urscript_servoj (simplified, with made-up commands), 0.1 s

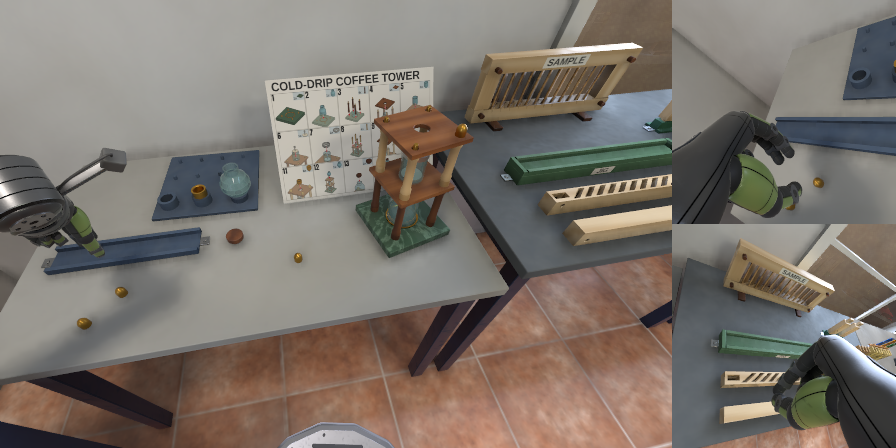R joints 89 64 -49 81 -118 98 -154, 522 -480 1094, -1 0 -100, 94 -35 -1, 0, tips 14 41 123, 18 52 125, 7 44 68, -10 41 61, -22 40 55. L joints 95 83 -98 126 50 -91 97, 407 421 892, 2 2 -100, -61 -79 -3, 27, tips 15 -26 124, 23 -68 126, 6 -68 125, -10 -40 66, -21 -39 59. Torso joints 338. Base. Camera 100 1 1304, 66 1 -75, 2 -100 0
right: servoj([1.5569, 1.1134, -0.8584, 1.4220, -2.0586, 1.7080, -2.6811])
right: rq_move(255)
right: set_thumb([0.014, 0.041, 0.123])
right: set_index([0.018, 0.052, 0.125])
right: set_middle([0.007, 0.044, 0.068])
right: set_ring([-0.010, 0.041, 0.061])
right: set_little([-0.022, 0.040, 0.055])
left: servoj([1.6533, 1.4415, -1.7032, 2.2067, 0.8733, -1.5963, 1.6864])
left: rq_move(182)
left: set_thumb([0.015, -0.026, 0.124])
left: set_index([0.023, -0.068, 0.126])
left: set_middle([0.006, -0.068, 0.125])
left: set_ring([-0.010, -0.040, 0.066])
left: set_little([-0.021, -0.039, 0.059])
set_torso([0.338])
set_base([0.000, 0.000, 0.0000])

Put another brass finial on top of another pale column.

right: set_thumb([0.014, 0.044, 0.122])
right: set_index([0.018, 0.050, 0.125])
right: set_middle([0.007, 0.044, 0.069])
right: set_ring([-0.010, 0.042, 0.061])
right: set_little([-0.021, 0.040, 0.055])
left: servoj([1.5935, 1.4733, -1.7334, 2.2029, 0.8360, -1.6265, 1.8221])
left: set_middle([0.006, -0.067, 0.125])
left: set_ring([-0.010, -0.040, 0.065])
left: set_little([-0.021, -0.040, 0.059])
set_base([0.000, 0.000, 0.0006])
